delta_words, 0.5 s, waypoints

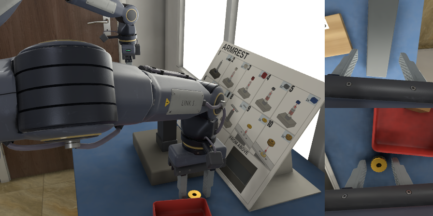R 72 447 525, 0 100 0, -95 -1 -31, 46. L -127 371 1116, 0 100 0, -13 0 99, 76. Base. Camera 467, 0 42 91, 100 0 0

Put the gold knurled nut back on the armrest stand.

R down 6 tipaway 0 close 40 L right 0 tipaway 0 B500500500
